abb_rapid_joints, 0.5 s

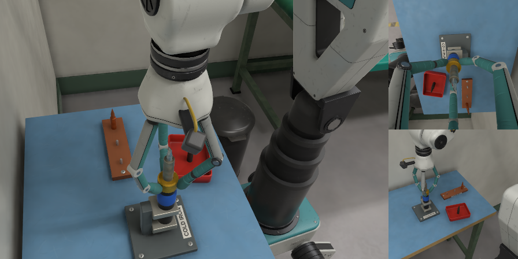R joints 137 -1 -109 109 125 -63 132, 428 167 144, 0 0 -100, 80 -60 0, 25, tips 0 -18 198, 17 10 199, -16 10 199. Torso joints 257. Camera 543 452 565, -32 -63 -71, -93 36 10
MoveAbsJ [136.8,-1.3,-108.8,109.3,125.2,-62.9,131.9], vmax, fine, tool0;
g_MoveTo 24.5;
Set_thumb [0.0,-18.0,198.5];
Set_index [16.9,9.6,199.0];
Set_middle [-15.8,9.6,199.1];
Set_torso [257.3];

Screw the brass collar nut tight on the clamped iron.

MoveAbsJ [139.5,-2.6,-110.8,108.8,128.4,-60.7,143.7], vmax, fine, tool0;
g_MoveTo 9.6;
Set_thumb [0.0,0.3,192.3];
Set_index [-5.8,-4.2,189.8];
Set_middle [7.7,-5.7,189.1];
